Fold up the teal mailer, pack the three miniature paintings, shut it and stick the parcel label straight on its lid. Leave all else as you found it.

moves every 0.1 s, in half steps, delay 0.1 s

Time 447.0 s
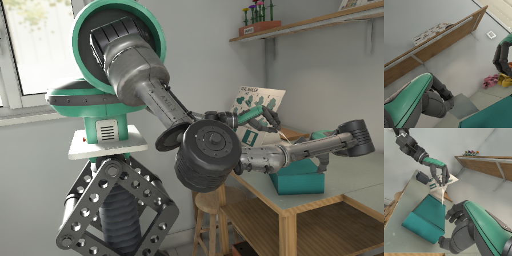C513 R579576434505589546510454588042t515518624i521576625m504575625r487576622l473579610e502537359 L568561479579561497439579503000t515461623i521451625m505448624r488452621l472451610e460539544

R512494502 L538498447500508500500t502492498m500504498e539502459
R504498501 L515500479
hold
hold
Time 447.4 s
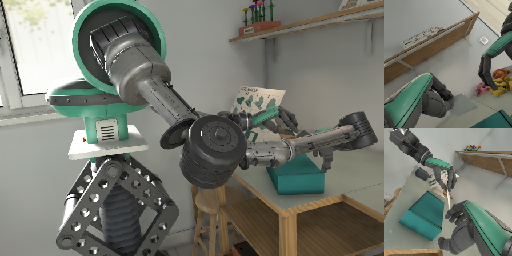C513 R581576434505590543511457590044t515517624i522576625m504576625r487577622l472579610e503536359 L574561469579561494439579506000t515461624i521451625m505449624r488452621l472451610e466539538

hold
hold
L487514501492498500500
L479526502485496501500
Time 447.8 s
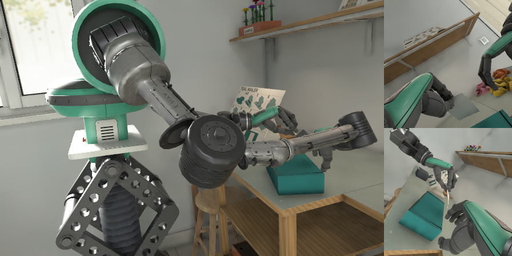C513 R581576434506590543511457590044t515517624i522576625m504576625r487577622l472579610e503536359 L574560470579561494439579505000t515461624i521451625m505449624r488452621l472451610e465539538

L480522500487496501500
L492508500
hold
hold
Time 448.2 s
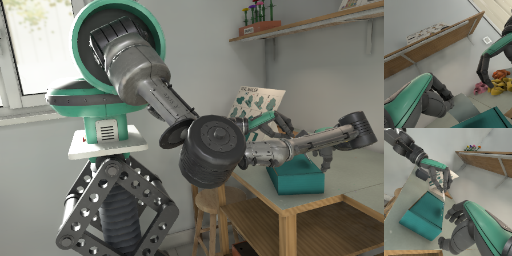C513 R581576434506590543511457590044t515517624i522576625m504576625r487577622l472579610e503536359 L571564470578561491438579498000t515461624i521451625m505449624r488452621l472451610e462542538

hold
R501500513496500501500 L506502501500498500500
R503500525491500502500 L510506500
R503502533489500502500 L508514500
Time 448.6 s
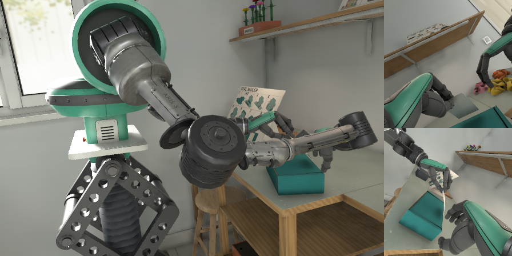C513 R581576435505591541511459590044t515517624i522576625m504576625r487577622l472579610e504536360 L572565470578561491438579498000t515461624i521451625m505449624r488452621l472451610e463542537

R503502533490502500500 L500522500500500498500
R504504531492502500500 L489528502499500494500
R504502531492500500500 L481528502500500492500
R504502531491500502500 L477530501500500492500
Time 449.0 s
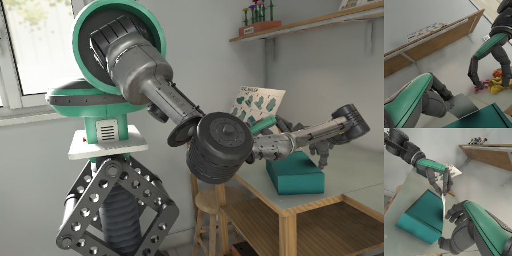C513 R582577441505594535512465593044t515517624i521576625m504576625r487577622l472579610e507536364 L571569470580559491440580498000t515461624i521451625m505449624r488452621l472451610e461544535

R504502531489500502500 L477528503500498492500e488508499
R504502531490500500500 L477530501500498492500
R504502531490500500500 L479526502500500492500
R504502531492502500500 L480528500500500492500
